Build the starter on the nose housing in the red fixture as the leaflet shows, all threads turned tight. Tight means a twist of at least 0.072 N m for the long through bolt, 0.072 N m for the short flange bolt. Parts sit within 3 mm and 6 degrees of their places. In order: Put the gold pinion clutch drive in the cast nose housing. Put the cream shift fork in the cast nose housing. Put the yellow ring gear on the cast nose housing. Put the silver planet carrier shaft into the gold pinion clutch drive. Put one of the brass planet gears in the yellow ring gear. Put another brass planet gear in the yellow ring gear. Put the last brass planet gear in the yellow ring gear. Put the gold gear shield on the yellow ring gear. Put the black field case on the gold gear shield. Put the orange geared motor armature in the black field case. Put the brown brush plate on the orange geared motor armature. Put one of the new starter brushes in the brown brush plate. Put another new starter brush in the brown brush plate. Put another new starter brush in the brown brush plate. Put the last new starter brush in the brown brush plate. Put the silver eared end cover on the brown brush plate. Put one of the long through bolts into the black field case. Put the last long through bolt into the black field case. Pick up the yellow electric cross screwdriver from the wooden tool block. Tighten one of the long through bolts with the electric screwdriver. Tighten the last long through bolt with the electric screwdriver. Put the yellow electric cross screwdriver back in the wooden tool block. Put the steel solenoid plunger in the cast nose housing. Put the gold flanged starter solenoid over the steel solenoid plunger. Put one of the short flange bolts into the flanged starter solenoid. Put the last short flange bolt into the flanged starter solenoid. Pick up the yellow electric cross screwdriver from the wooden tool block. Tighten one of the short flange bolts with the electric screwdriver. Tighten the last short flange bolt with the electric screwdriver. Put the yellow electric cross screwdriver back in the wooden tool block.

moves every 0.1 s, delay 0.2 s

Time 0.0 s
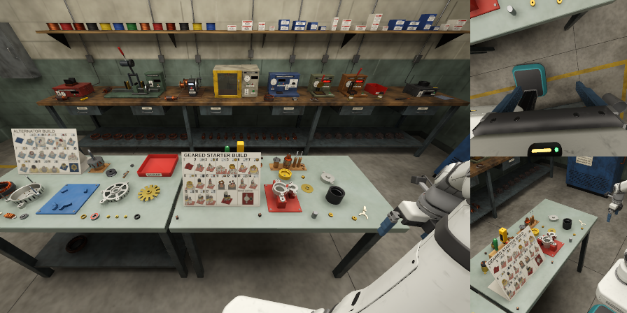C538 R625628317500600500599500485110e562521270 E509537

hold
B502500501
B508500504
B516500509
B524500515
B531501521
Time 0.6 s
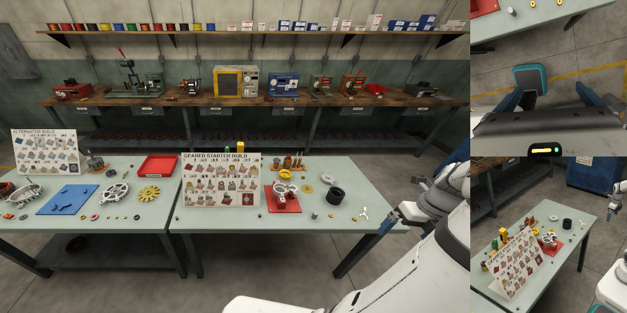C537 R625628318500600500599500485110e562521271 E509537

B538501526
R500500501 B544501531
B549502534
B553502537
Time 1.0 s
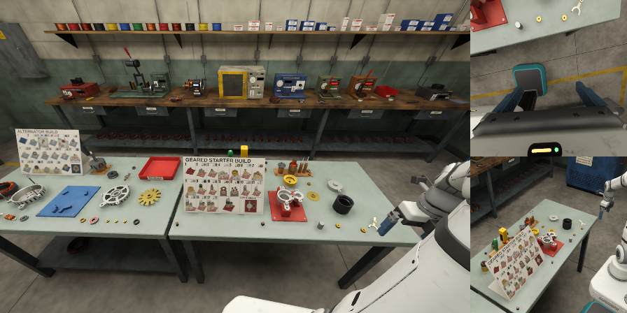C537 R625628318500600500599500485110e562521270 E509537

B555502539
B556503539
B555503540
B553504538
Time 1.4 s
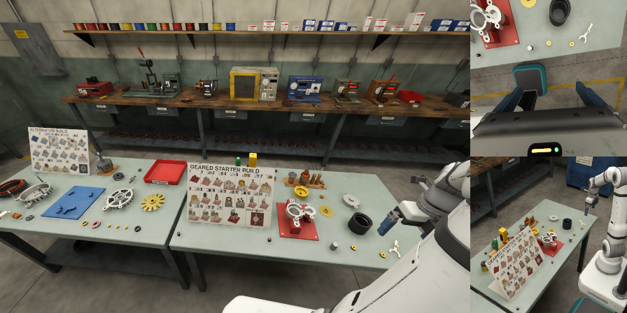C538 R625628317500600500599500485110e562522270 E509537

R499500500 B550505535
B546505530
B541505523
B534506517
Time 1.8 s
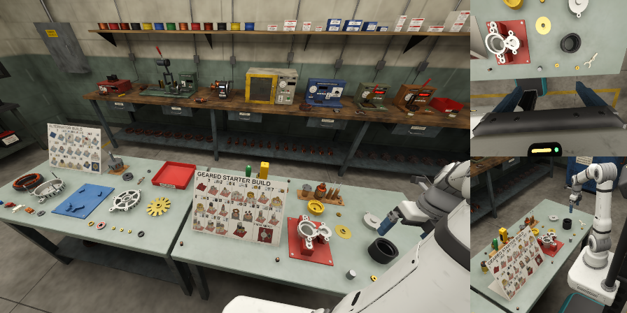C538 R625628318500600500599500485110e562521270 E509537

R501500499 B526506508
B517506499
B509507494
hold
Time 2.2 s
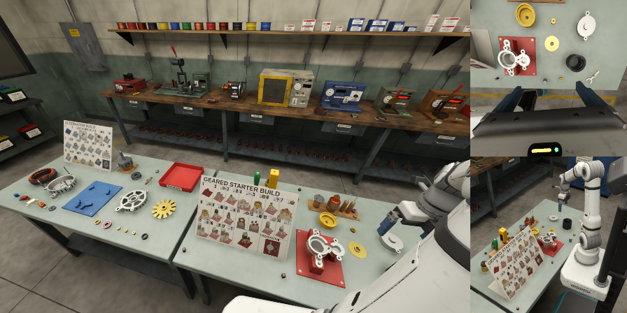C538 R625628317500600499599500485110e562521269 E509537

hold
hold
hold
hold
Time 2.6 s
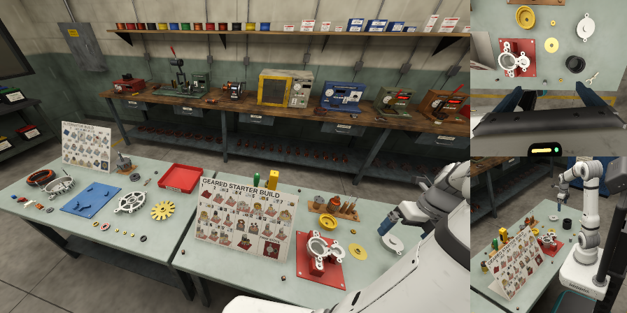C538 R625628317500600500599500485110e562521270 E509537

hold
B500500500 E497502
E479514
E450532
E422551
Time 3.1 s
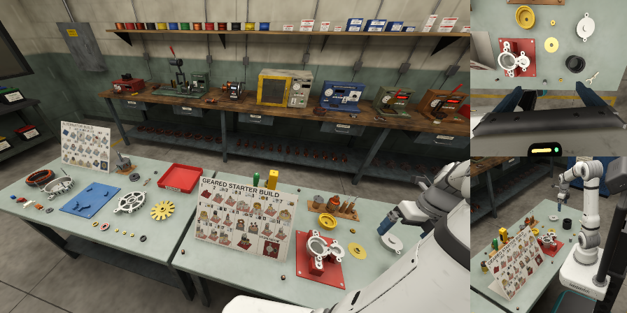C539 R622628322500600500599500488110e561521272 E507539

E410558
E422551
hold
hold
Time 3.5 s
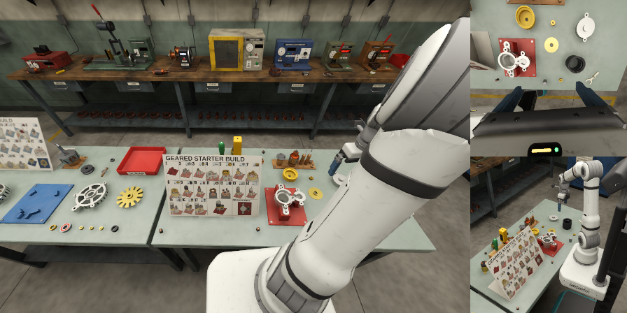C550 R589624356500600500598500518110e545517291 E490550

hold
hold
hold
hold
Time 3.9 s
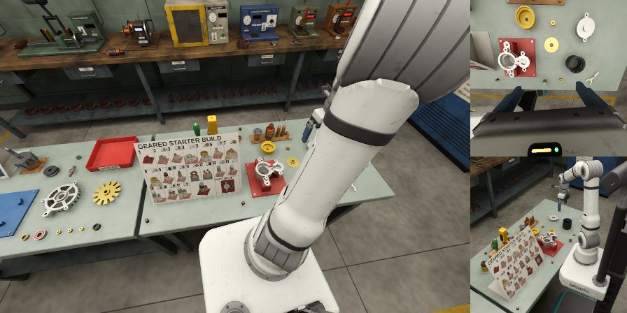C553 R578622364500600500597500526110e539516295 E485553

hold
R494495504500500500460
R486490508500499500460
R472488516500498500460
R461490523500497500460
R451492530500496500460
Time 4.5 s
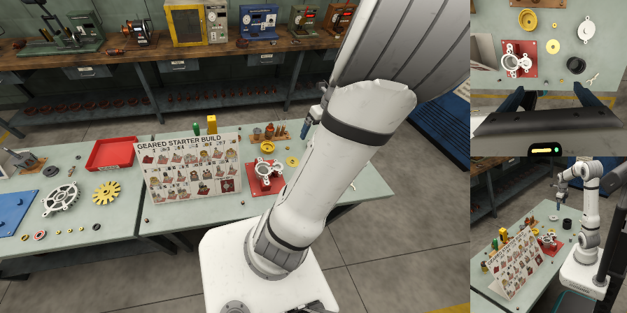C553 R571619368500600500596500528088e538515295 E485553

R445494533500496500460
R442496534500496501468
R442498535500496501500
R442499535500496501500
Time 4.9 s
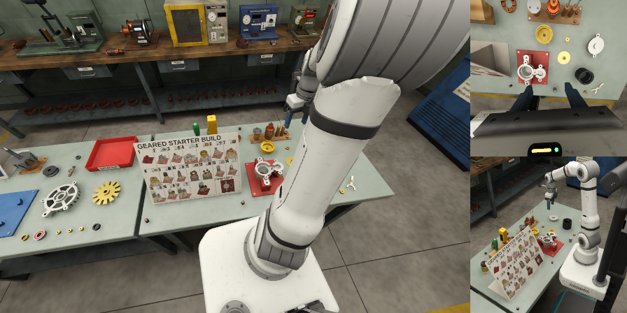C553 R552617380501600500595499532056e533516299 E485553

R442500535501496501500
R442501535501496501500
R442502534500495501500
R442502535500495500500
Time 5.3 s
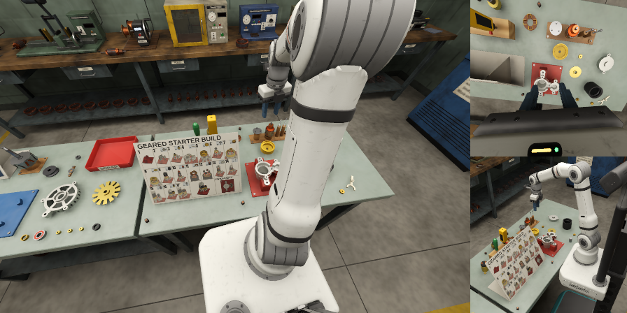C553 R526616395500600500592500538042e528519309 E485553

R442503535500496500500
R442504535500496501500
R442505535500496501500
R443505535501496501500
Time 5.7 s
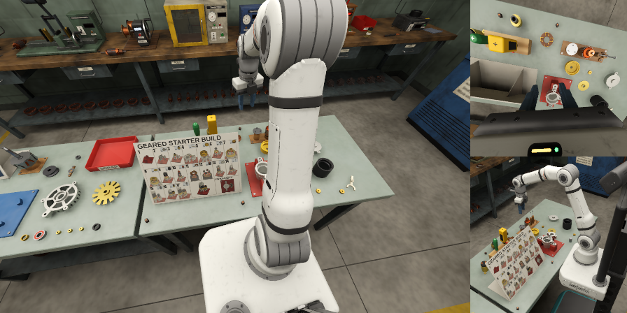C553 R505617407501600499590500543042e519526322 E485553

R443506534501496501500
R444508533501496501500
R447510532500496500500
R454511528500496500500
